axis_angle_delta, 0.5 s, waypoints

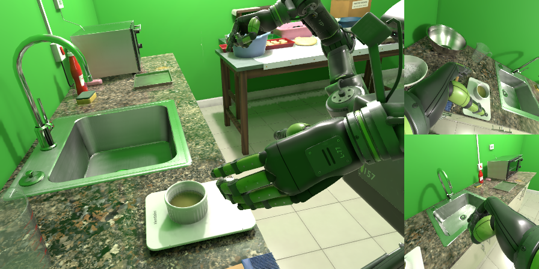R 307 -391 1186, 69 28 -67, 48 -87 13, 0, tips 24 46 83, 17 52 126, 6 43 76, -10 41 67, -23 38 64. L 413 72 1135, 29 -83 -47, -90 -40 16, 96, tips 15 12 123, 21 -106 124, 4 -106 125, -13 -107 122, -28 -104 102. Camera 527 405 1362, -12 -87 -47, -98 19 -10

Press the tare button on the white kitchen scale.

right position: 1.0 2.7 -1.1; rotation: -0.50 -0.21 0.84 8.9; thumb: -0.3 -0.2 -0.2; index: 0.0 -0.5 -0.1; middle: 0.0 0.0 -0.1; ring: 0.0 0.0 -0.1; little: 0.1 0.0 -0.3
left position: 0.0 0.0 0.0; rotation: -0.88 0.47 0.04 0.1
